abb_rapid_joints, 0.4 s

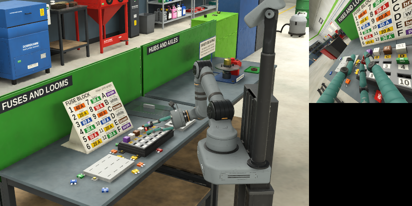R joints 97 -19 56 132 72 91 -42, 376 -390 952, 96 7 -25, 11 -99 12, 34. Torso joints 751. Base. Camera 426 1730 1875, -4 -94 -35, -100 4 0
MoveAbsJ [97.5,-18.9,55.6,131.9,72.0,91.1,-41.7], vmax, fine, tool0;
g_MoveTo 33.9;
Set_torso [751.4];
Set_base [0.0,0.0,0.0];

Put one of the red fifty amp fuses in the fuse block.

MoveAbsJ [94.7,-14.1,64.3,139.7,82.3,114.7,-41.3], vmax, fine, tool0;
g_MoveTo 0.0;
